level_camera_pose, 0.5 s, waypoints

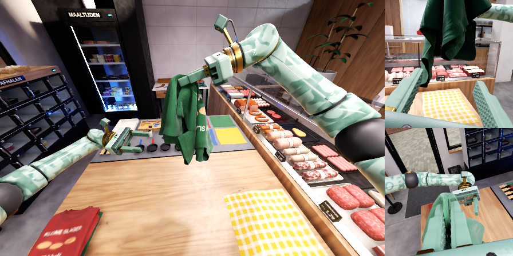R -25 92 366, -93 37 -2, -2 0 100, 7. L -197 331 388, 98 -7 -16, -15 18 -97, 68. Base. Head 9 34. Camera 1609, 0 57 82, 100 0 0
R494523341407537498498500600007 L451583347598493484485518403068 B500500500 E500500

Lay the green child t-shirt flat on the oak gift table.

L459582347595485472471499404071
